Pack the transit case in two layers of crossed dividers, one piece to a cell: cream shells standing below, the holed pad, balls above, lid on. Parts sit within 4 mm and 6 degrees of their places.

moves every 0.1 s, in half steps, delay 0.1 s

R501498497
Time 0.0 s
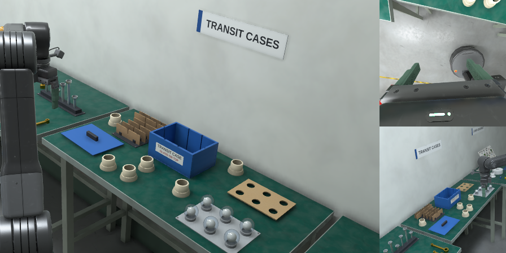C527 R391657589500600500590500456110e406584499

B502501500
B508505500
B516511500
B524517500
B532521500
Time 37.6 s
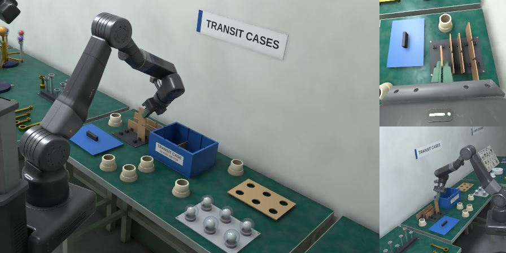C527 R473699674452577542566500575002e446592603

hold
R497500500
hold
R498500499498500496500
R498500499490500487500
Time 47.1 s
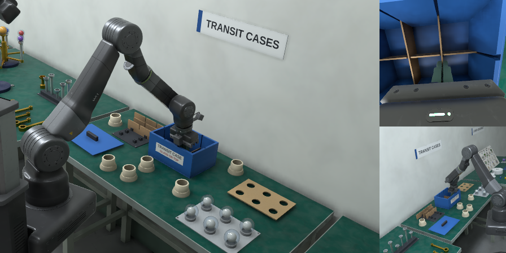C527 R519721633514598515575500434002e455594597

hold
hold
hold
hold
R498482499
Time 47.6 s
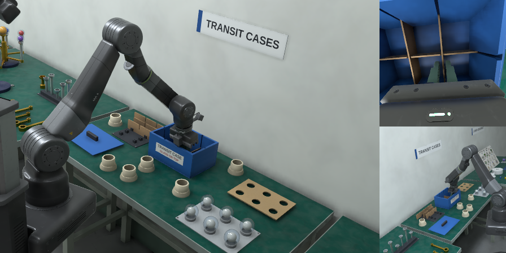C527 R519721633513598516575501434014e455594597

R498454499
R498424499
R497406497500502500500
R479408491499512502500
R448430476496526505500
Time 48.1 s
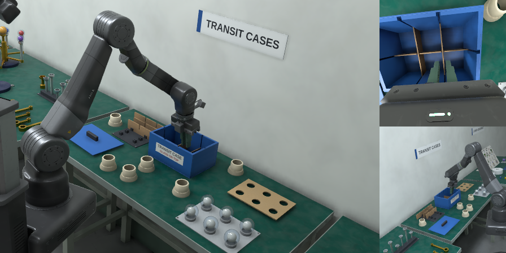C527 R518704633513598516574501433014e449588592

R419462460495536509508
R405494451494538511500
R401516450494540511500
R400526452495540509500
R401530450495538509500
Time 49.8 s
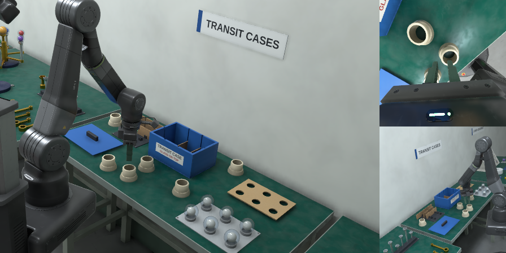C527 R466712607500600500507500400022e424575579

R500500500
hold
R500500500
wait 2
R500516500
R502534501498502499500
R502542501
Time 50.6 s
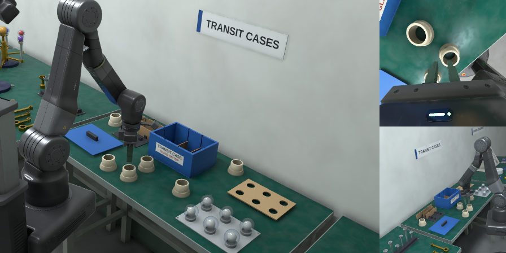C527 R466715607500600500507500400022e425576581

R499538502500500500500
R498532499
R498522499
R498512499
hold
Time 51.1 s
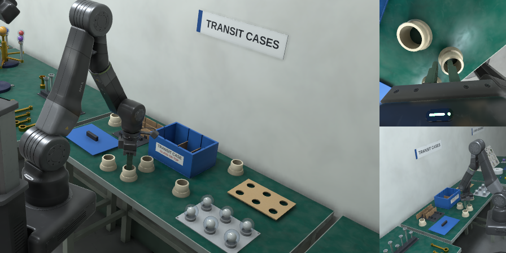C527 R466723607500600500506500400022e432580589

hold
R500498500500500500485
hold
hold
hold
hold
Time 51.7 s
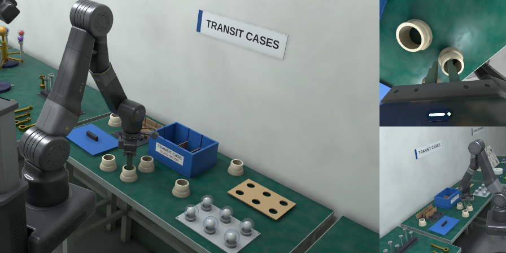C527 R466724607500600500506500400012e432581590

hold
R498494499
R500472500500500500497
R504444501
R516422505
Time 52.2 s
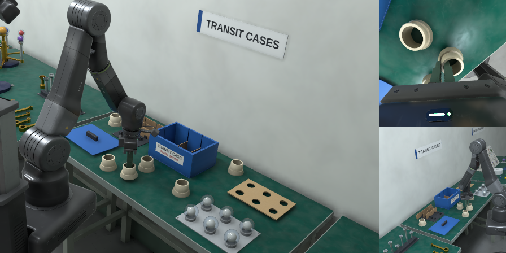C527 R466720607500600500506500400007e431579588

R531412512
R552416522
R570428528
R583446534
R588460538
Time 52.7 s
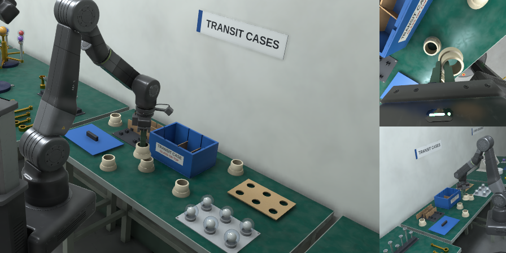C527 R479699612500600500506500400007e424575576

R594470540
R597478540
R597488540
R597492540
R592496539
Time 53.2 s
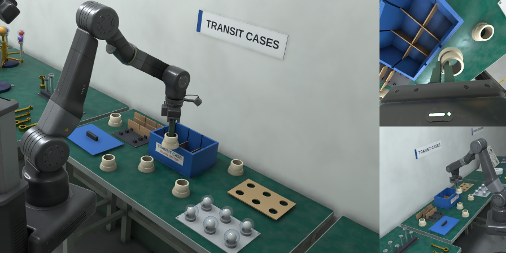C527 R505693623500600500506500400007e437580584

R583500534
R564502526
R543502517
R521500509
hold
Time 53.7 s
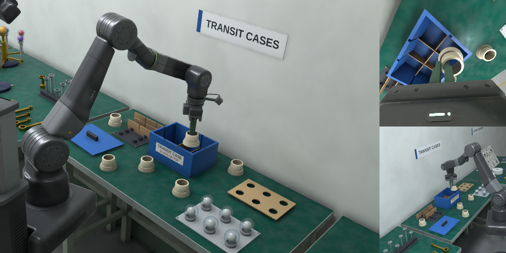C527 R523693631500600500506500400007e451589592

hold
hold
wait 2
R496496499
hold
hold
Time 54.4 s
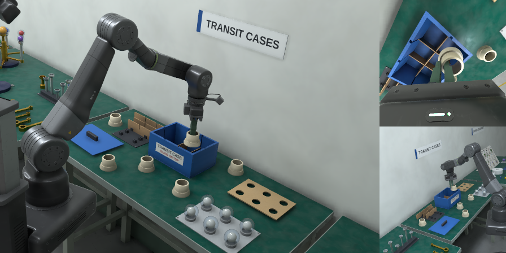C527 R523693631500600500506500400007e451590593

R497498497
hold
R498502499
R498522499
R498546499
R498558496
R498560493
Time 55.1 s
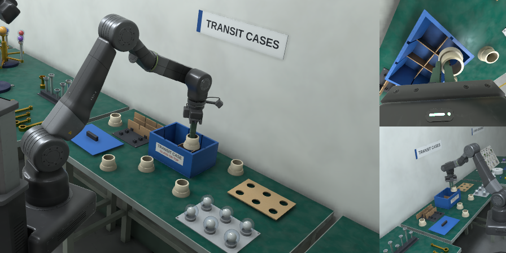C527 R523698631500600500506500400007e453591594

R499552492502500501500
R498544493
R498538496
R496540499
R497542500
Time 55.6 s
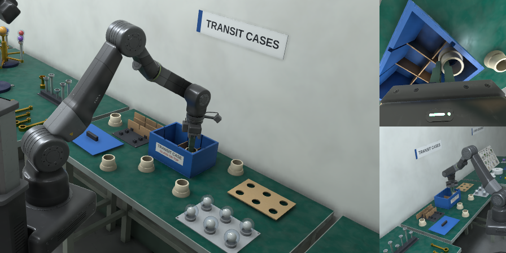C527 R523712629499600500506500400007e458596597

R497544500
R498534499
R498522499
R498510499
hold
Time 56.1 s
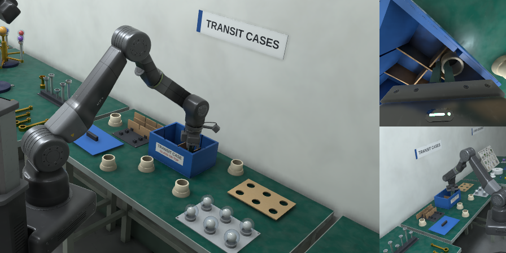C527 R523722630499600500506500400007e462600600

hold
R498498499500500500505
hold
hold
hold
hold
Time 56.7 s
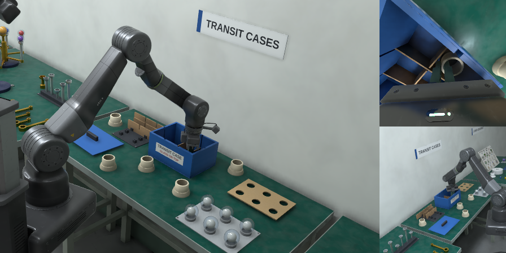C527 R523723630499600500506500400012e462601600

hold
R497484500
R497458500
R497430500
R498408499
R515410497
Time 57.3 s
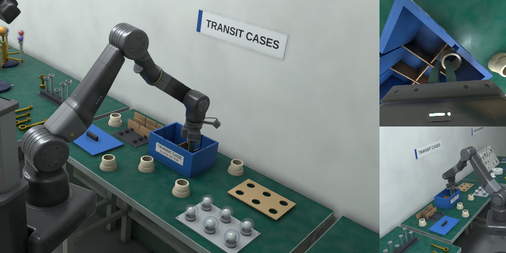C527 R523715630499600500506500400012e459597598

R546428494
R577456491500500500510
R596476490
R603492488
R604500489498500499500
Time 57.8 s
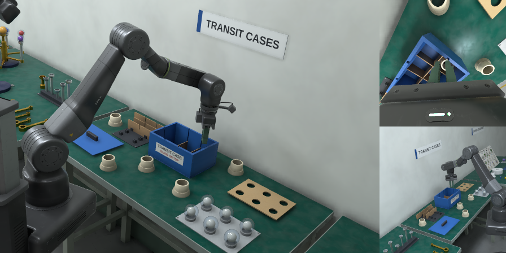C527 R538699628499600500506501400013e463598595

R601510490
R598520490
R588534489
R570548493
R545550495
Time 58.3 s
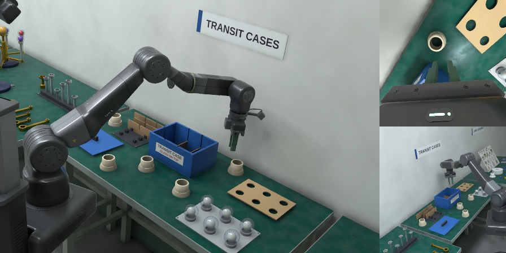C527 R565703626499600500506500400022e482617597

R520542498
R506526499
hold
R498500499
hold
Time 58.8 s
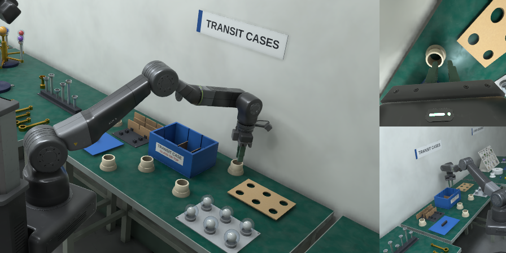C527 R572713625499600500506500400022e488627598

hold
R497514500
R497532500
R497540500
R497536500
R496530499
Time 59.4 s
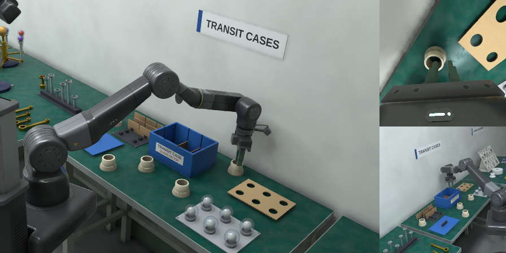C527 R572718625500600500506500400022e489629599

R496520499
R497508500
R498502499
R498498499
R497498497501500498485
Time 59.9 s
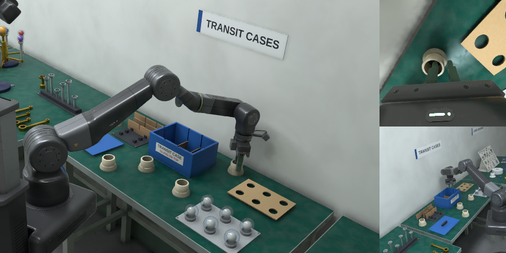C527 R572724625500600500506500400022e489631599

hold
hold
hold
hold
hold
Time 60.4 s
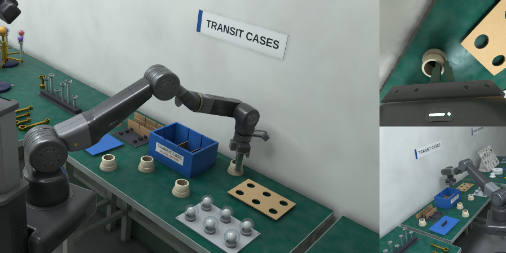C527 R572724625500600500506500400007e489630599

R497492500
R497470500500500500497
R496440502
R489414504
R478404508
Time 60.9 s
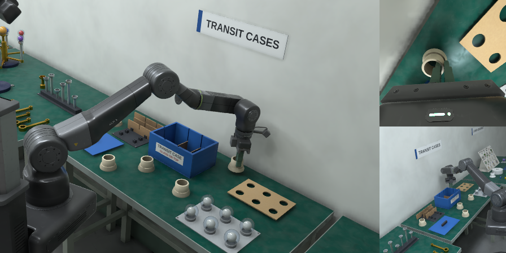C527 R572718626500600500506500400007e488628599

R462402515
R448406522
R436414528
R428426532
R417438538
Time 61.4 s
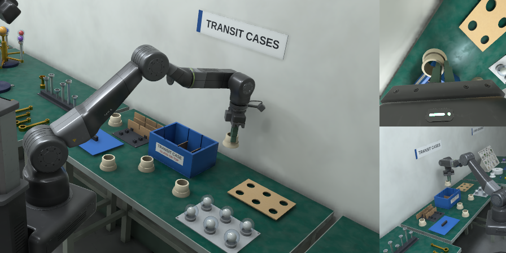C527 R561693630500600500506500400007e477612598

R412450542
R406462542
R403474543
R402484544
R401494546
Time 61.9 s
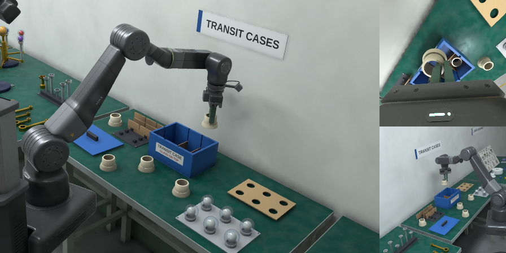C527 R538681642500600500506500400007e459597598

R401508546
R406522542
R421536537
R438544529
R461544517
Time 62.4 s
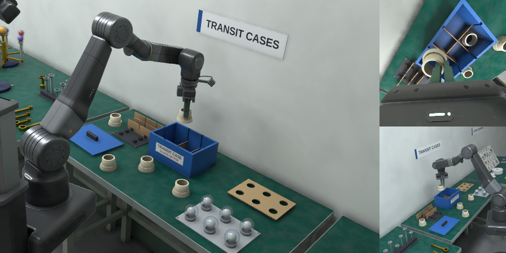C527 R514685653500600500506500400007e446591601

R482536506
R493518499
R497504500
hold
R498498499
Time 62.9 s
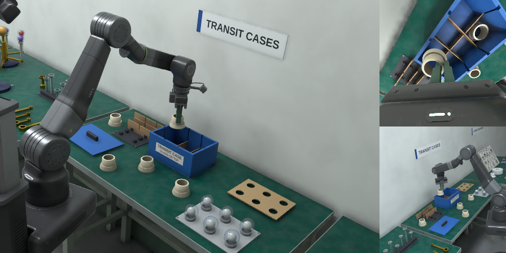C527 R508693656500600500506500400007e445592603

R498502499
R500522497
R498544499
R499558502
R499560504
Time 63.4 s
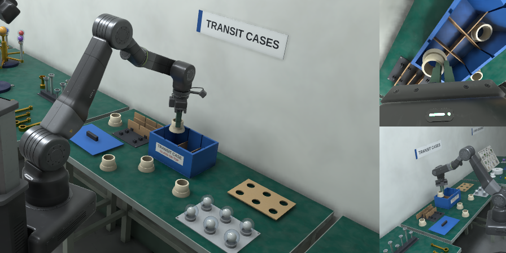C527 R509700656500600500506500400007e446593605

R499552504500498500500
R497544503
R497540500500500500500
R498540499
R498542499
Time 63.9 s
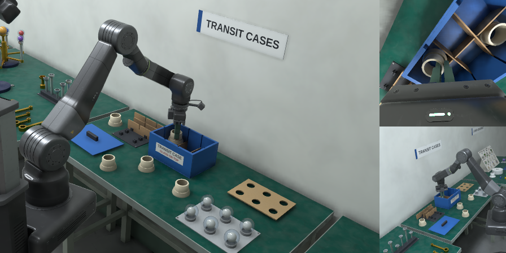C527 R509713657500600500507500400007e450599610

R498544499
R498534499
R498524499
R497510497
hold
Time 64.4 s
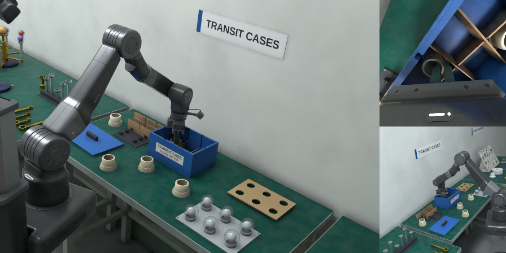C527 R509723657500600500507500400007e453603614

R498498499
hold
hold
hold
R498498499500500500506
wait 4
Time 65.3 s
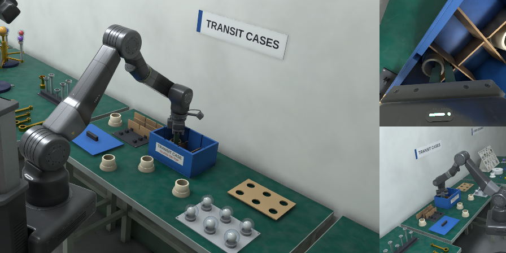C527 R509723657500600500507500400013e453604614

hold
R498484499
R498456499
R498426499
R498404499
R501408480500488500500
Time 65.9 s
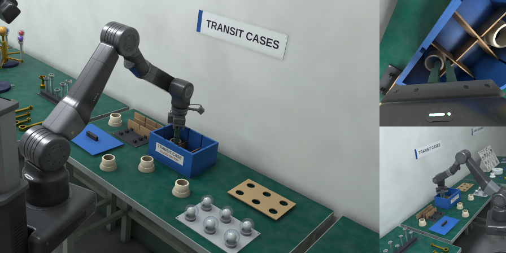C527 R509714657500600500507500400013e451600611

R507434444500466500500
R514462413500450500510
R518478401500442500500
R518488399500440500500
R518494396500440500500
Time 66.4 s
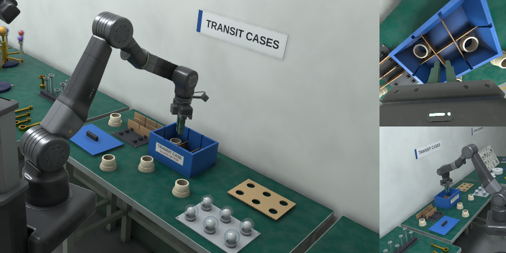C527 R512699641500600500538500408013e447590598

R516496395500440500500
R516500395498440499500
R516504397498440499500
R516508397498440499500
R516514397500440500500
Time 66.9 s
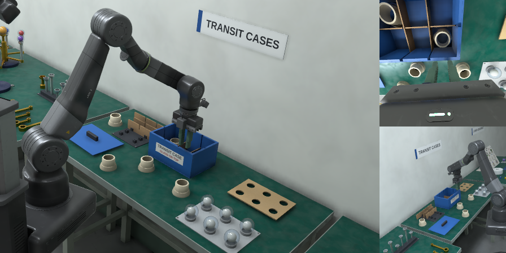C527 R517699613500600500581500442023e448585585

R518522399500440500500
R515532409498442499500
R512542425498446499500
R507544447498456499500
R503540471500470500500
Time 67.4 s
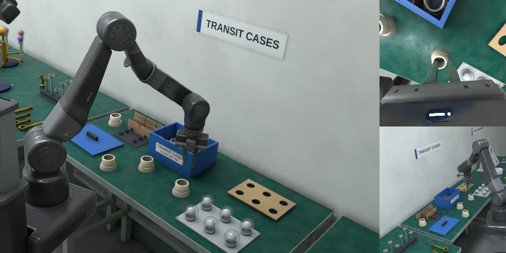C527 R521706589500600500600500491023e454585576

R499526489500482500500
hold
R498500499
hold
hold
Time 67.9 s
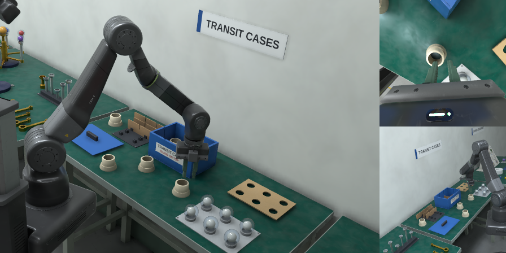C527 R522713585500600500600500507023e458587576

R499516502
R497532503
R497540503
R499538502
R498530499
R498522499
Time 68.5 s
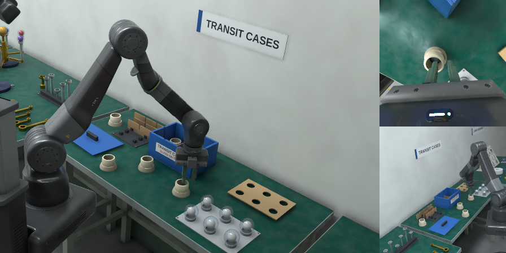C527 R522720585500600500600500507023e463591578

R497510500
hold
hold
R498498499498500499484
hold
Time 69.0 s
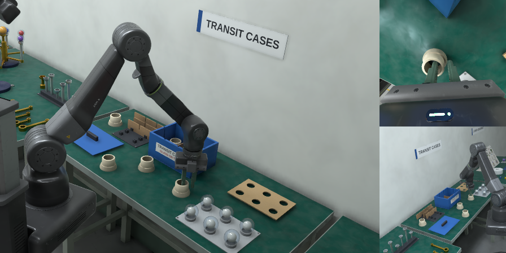C527 R522723585500600500600500507023e464592579

hold
hold
hold
hold
R497494500
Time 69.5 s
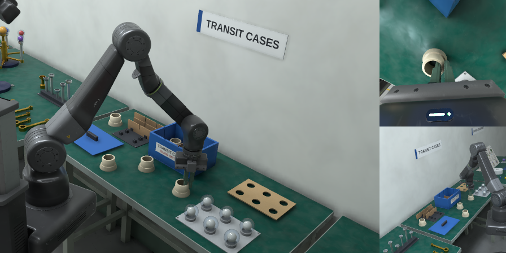C527 R522723585500600499600500507007e464592579

R497472500501500498497
R496446505
R492422516
R488410531
R482412550
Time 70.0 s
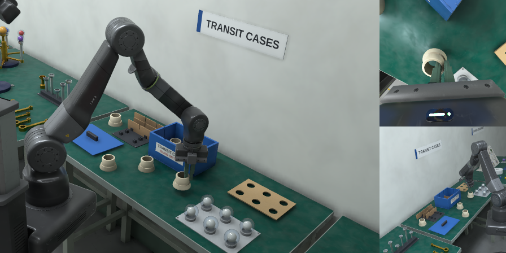C527 R522713587501600500600499507007e458588577

R478422565
R474436577
R472446585
R470456591
R470464594
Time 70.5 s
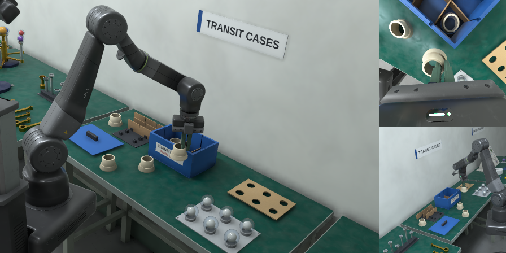C527 R516694605501600500600499507007e444582579

R469472596
R467480597
R468490600502500501500
R468498600
R470508591
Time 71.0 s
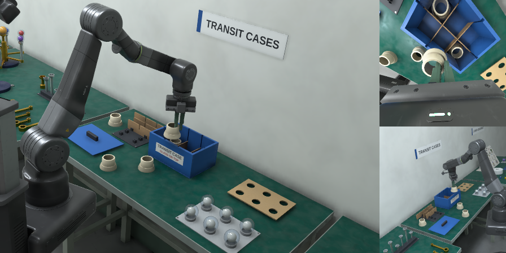C527 R508688631501600500600500507007e440583588

R474516577
R481522552
R489524530
R494514511
hold
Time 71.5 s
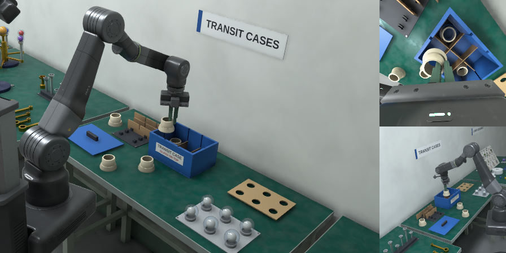C527 R502692649500600500600500507007e440587598

hold
hold
R498500499
hold
R500500497
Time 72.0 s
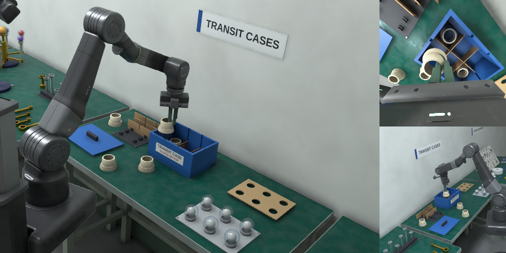C527 R502693649500600500600500507007e440587598

hold
hold
hold
R498522499497500500500
R498546499
R496560499497500500500
